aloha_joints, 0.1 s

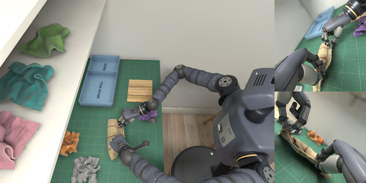R joints 56 47 -74 108 5 -40 73, 627 -118 818, 50 23 -83, 80 25 55, 0, tips 15 41 125, 24 52 126, 6 52 126, -10 43 56, -22 42 51. L joints 114 20 -137 85 -15 15 132, 612 19 851, 4 -18 -98, -55 82 -17, 0, tips 15 -41 123, 23 -55 124, 6 -54 124, -10 -43 56, -22 -42 51. Torso joints 569. Base. Camera 513 447 1840, 3 -63 -78, -100 -4 0
[1.992, 0.357, -2.399, 1.492, -0.253, 0.265, 2.298, 0.00, 0.015, -0.041, 0.123, 0.023, -0.055, 0.124, 0.006, -0.054, 0.124, -0.010, -0.043, 0.056, -0.022, -0.042, 0.051, 0.986, 0.829, -1.291, 1.887, 0.079, -0.703, 1.266, 0.00, 0.015, 0.041, 0.125, 0.024, 0.052, 0.126, 0.006, 0.052, 0.126, -0.010, 0.043, 0.056, -0.022, 0.042, 0.051, 0.569, 0.000, 0.000, 0.000]

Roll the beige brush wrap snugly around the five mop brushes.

[1.997, 0.350, -2.408, 1.491, -0.247, 0.252, 2.310, 0.00, 0.016, -0.046, 0.121, 0.022, -0.052, 0.123, 0.005, -0.051, 0.123, -0.011, -0.043, 0.056, -0.021, -0.042, 0.051, 1.009, 0.828, -1.297, 1.893, 0.122, -0.726, 1.252, 0.01, 0.016, 0.055, 0.121, 0.022, 0.045, 0.123, 0.005, 0.045, 0.123, -0.010, 0.043, 0.055, -0.021, 0.042, 0.051, 0.569, 0.000, 0.000, 0.000]
